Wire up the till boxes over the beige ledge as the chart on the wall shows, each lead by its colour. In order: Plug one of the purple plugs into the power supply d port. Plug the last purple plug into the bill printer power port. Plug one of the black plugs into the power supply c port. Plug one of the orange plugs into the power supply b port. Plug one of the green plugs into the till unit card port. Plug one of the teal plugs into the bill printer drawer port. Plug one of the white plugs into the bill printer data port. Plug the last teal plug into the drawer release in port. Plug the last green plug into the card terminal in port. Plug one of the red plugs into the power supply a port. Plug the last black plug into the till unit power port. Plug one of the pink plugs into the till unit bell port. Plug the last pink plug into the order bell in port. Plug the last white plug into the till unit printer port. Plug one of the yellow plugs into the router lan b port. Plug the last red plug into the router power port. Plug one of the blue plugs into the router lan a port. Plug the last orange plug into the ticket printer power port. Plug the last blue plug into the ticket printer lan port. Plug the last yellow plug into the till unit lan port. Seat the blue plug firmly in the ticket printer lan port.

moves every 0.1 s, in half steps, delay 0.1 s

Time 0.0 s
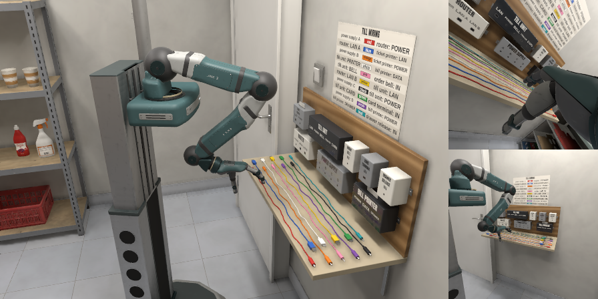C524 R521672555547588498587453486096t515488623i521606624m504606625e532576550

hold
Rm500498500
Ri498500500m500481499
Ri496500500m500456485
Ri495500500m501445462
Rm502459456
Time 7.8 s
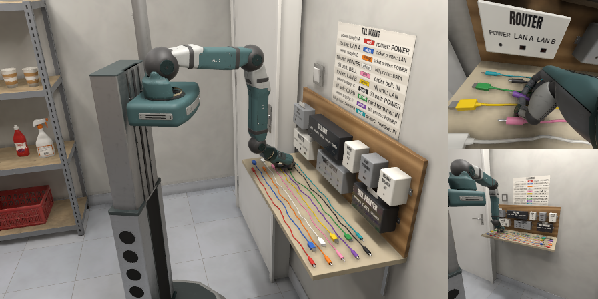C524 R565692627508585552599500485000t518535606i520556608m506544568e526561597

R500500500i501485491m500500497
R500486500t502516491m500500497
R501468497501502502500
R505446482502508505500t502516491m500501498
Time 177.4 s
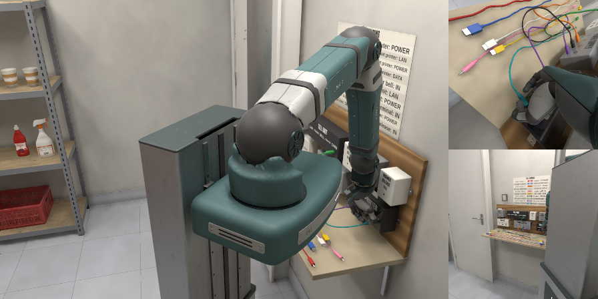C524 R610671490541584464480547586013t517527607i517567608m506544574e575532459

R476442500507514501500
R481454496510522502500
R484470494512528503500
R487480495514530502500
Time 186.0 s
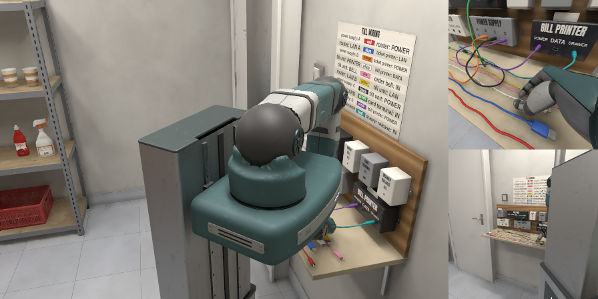C524 R572688502479579558594500534005t517533623i516562624m506544573e564562471

R502502499500500500500t497490501i499503501
R500500500t496491501i499503501
hold
Rt496496500
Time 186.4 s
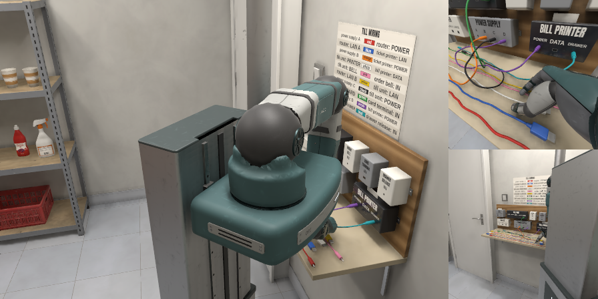C524 R573688503479579558594500534017t516524625i515567626m506544574e564561471

Ri499500500
Rt497498500
Rt497498500i500501500
R502502499t497499500
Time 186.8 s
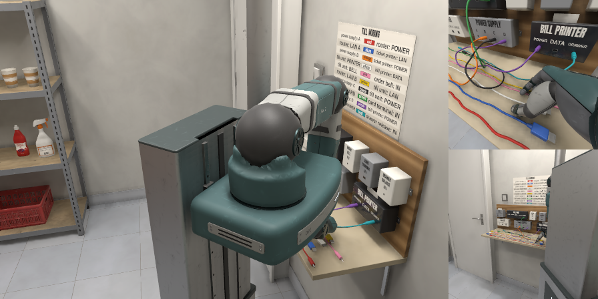C524 R573688503479579558594500534017t515523625i515567626m507544574e564561471

R506504499
R509504500500502500500t496500500
R511504500t496502500i500499500
R512506501t498505499i500497499
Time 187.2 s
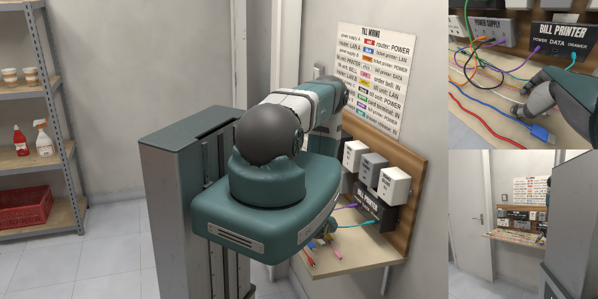C524 R573688503479579558594500534020t516521625i515568626m507544574e565561471

R512506501t499511498i501492498m500500498
R509506496499500498500t500516496i502489497m500500497
R507506486497500497500t499515497i501490498m500500497
R505502478495500498500t497498501i499507502m500500502
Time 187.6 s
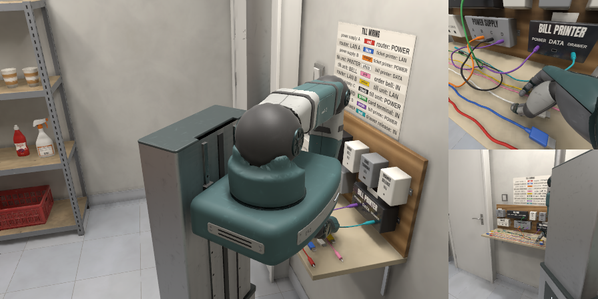C524 R575688503480579558594500533009t518528624i516560624m507544572e566561470

R505500476495500498500t496492502i498511503m500500502
R505500476495500498500t496490502i498513502
R504502474495500498500t496492501i499510501m500500501
R502504475493500499500t496494501i499508501
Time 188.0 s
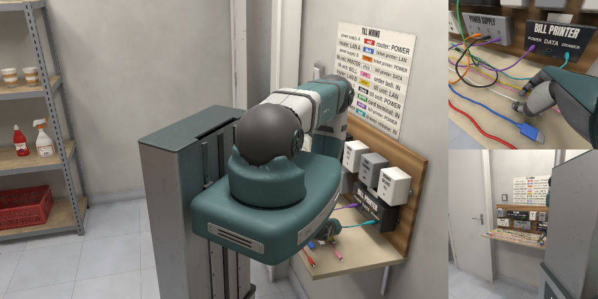C524 R576688498481581555594500533011t517528624i516564625m507544573e568560469

R502504475493498499500
R502504475493498499500t495496501
R502506475493500499500t495498500
R501506482i498500500
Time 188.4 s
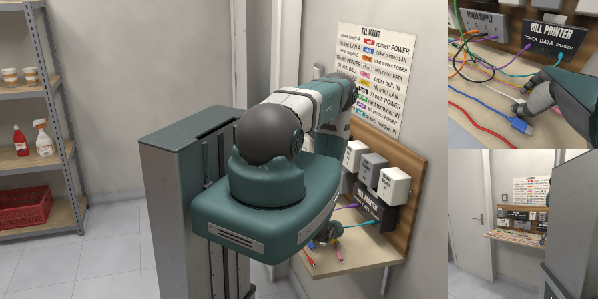C524 R577688494482584552594500533019t517524625i515571626m507544574e569559468

R500506489t494499499i498499500
Rt494500499i498498500
Ri499498500
Rt494501500i499497500
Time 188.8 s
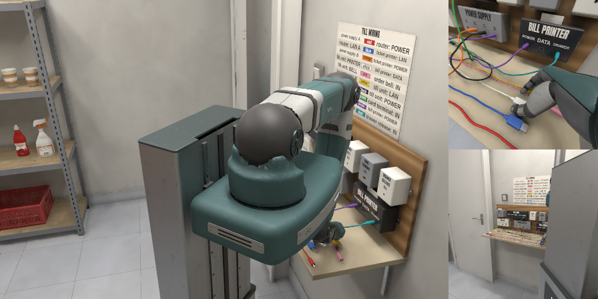C524 R577688492482584551594500533019t515523625i515571626m507544574e570559467

R499504494t495502500
R497492493506506504500i499496499
R494482492515512504500t495502499
R496492495515510504500t500501499i500499499
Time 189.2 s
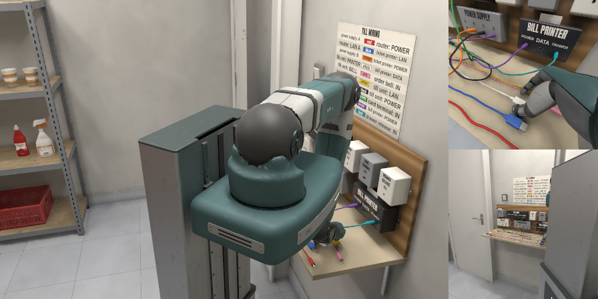C524 R577687491482583552595500532016t512525625i514568626m507544574e570559467

R498508495508506503500t504501500
R499516498
R500516500
R500512500
